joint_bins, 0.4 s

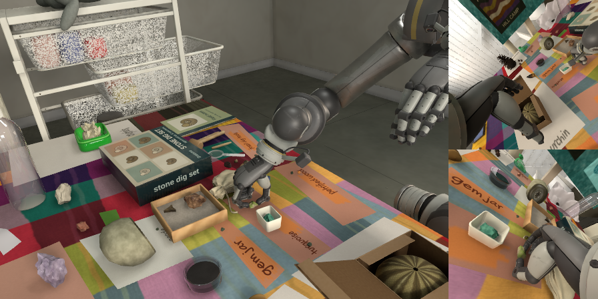R joints 71 36 -34 104 19 -83 49, 752 -223 0, 0 0 -100, 97 -24 0, 9, tips 14 23 91, 15 51 91, 5 37 62, -8 34 55, -18 33 50. L joints 143 32 -85 132 69 -98 98, 597 24 234, 0 0 -100, -100 0 0, 81, tips 13 10 103, 18 -89 104, 3 -90 105, -11 -90 102, -24 -88 86. Torso joints 85. Camera 1080 311 475, -40 -79 -47, -86 50 -9

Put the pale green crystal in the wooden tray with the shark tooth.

135 130 131 133 136 119 122 12 128 129 127 128 127 128 128 128 126 128 128 127 128 128 126 128 128 128 128 128 128 128 255 128 128 128 128 128 128 128 128 128 128 128 128 128 128 128 128
